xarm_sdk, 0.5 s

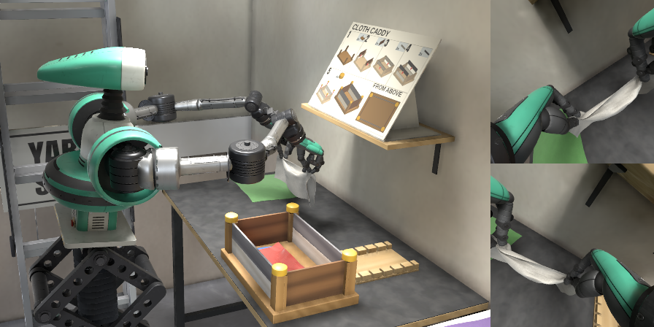R 665 -3 1003, 1 11 -99, 100 -2 1, 0, tips 12 54 117, 22 41 122, 5 62 122, -10 43 56, -22 42 51. L 665 163 1004, 1 -10 -99, -100 1 -1, 0, tips 12 -38 125, 24 -49 125, 6 -55 124, -10 -44 55, -22 -42 50. Base. Camera -215 -1569 1660, 37 87 -34, 92 -38 2
right.set_servo_cartesian([665.1, -3.4, 1003.4, 179.3, -6.6, 89.0])
right.set_gripper_position(0)
right.move_thumb(11.8, 54.3, 117.1)
right.move_index(21.8, 40.9, 122.1)
right.move_middle(5.3, 61.7, 122.1)
right.move_ring(-9.8, 42.6, 55.7)
right.move_little(-21.9, 41.6, 51.0)
left.set_servo_cartesian([665.1, 163.1, 1003.6, -179.4, -6.0, -90.7])
left.set_gripper_position(0)
left.move_thumb(12.4, -38.5, 125.1)
left.move_index(23.5, -49.1, 125.2)
left.move_middle(5.7, -55.0, 123.8)
left.move_ring(-10.2, -43.5, 55.4)
left.move_little(-22.1, -42.1, 50.5)
base.move(0.0, 0.0, 0.0)

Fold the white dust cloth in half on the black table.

right.set_servo_cartesian([617.5, -8.1, 1048.3, 180.0, -6.6, 88.9])
right.move_thumb(19.2, 71.1, 106.0)
right.move_index(16.9, 29.2, 115.4)
right.move_middle(5.2, 52.8, 118.1)
right.move_ring(-10.7, 42.4, 55.9)
right.move_little(-21.6, 41.6, 51.1)
left.set_servo_cartesian([617.7, 158.0, 1048.1, -180.2, -6.1, -90.7])
left.move_thumb(17.3, -63.7, 114.9)
left.move_index(19.4, -36.0, 119.5)
left.move_middle(5.8, -48.9, 120.8)
left.move_ring(-10.2, -43.2, 55.4)
left.move_little(-21.5, -41.8, 50.6)
base.move(-0.1, -0.2, 0.0)
